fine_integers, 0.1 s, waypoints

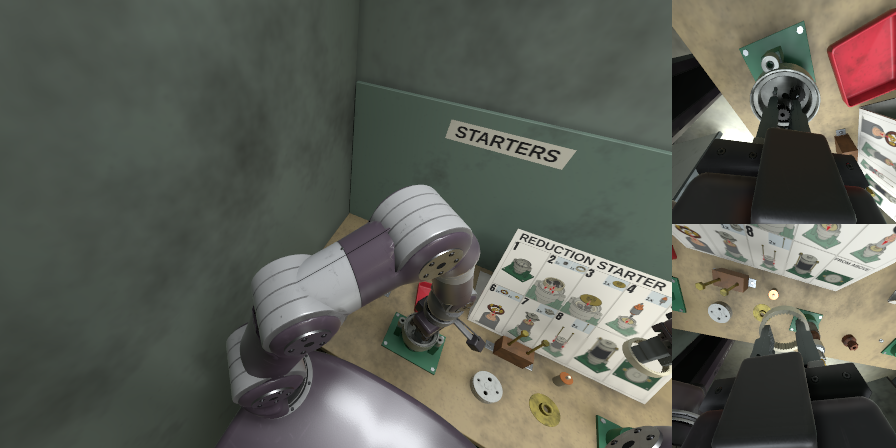R 428 -409 246, 1 0 -100, 41 -91 1, 33. L 331 -39 96, 0 0 -100, 86 -51 0, 19. Base. Camera 9 37 794, 57 32 -75, 48 -88 0
42804,-40897,24567,30670,6622,152,3317,33118,-3895,9586,-27298,-15496,-59,1909,0,0,0

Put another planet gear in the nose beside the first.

42862,-40970,24540,30665,6810,156,7209,33106,-3897,9368,-27296,-15458,57,2309,-68,-8,0
